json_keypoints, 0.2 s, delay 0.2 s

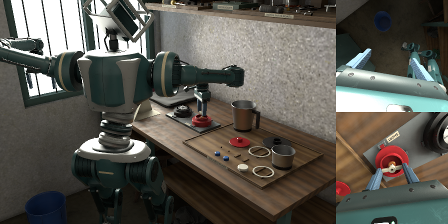R 480 -287 87, 0 0 -100, 85 52 0, 57. L 195 476 285, -1 0 -100, 17 -99 0, 110. Base. Camera -1211 -536 779, 90 23 -38, 24 -97 -3
{"right": {"points": [480.5, -287.8, 206.8, 447.3, -307.3, 86.9, 512.7, -267.2, 86.8]}, "left": {"points": [196.3, 475.1, 404.9, 206.6, 411.5, 284.6, 184.4, 539.6, 285.2]}, "base": [0.0, 0.0, 0.000]}

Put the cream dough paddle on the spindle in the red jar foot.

{"right": {"points": [480.9, -287.8, 200.2, 457.6, -312.1, 80.3, 502.5, -262.5, 80.2]}, "base": [0.0, -0.2, 0.000]}
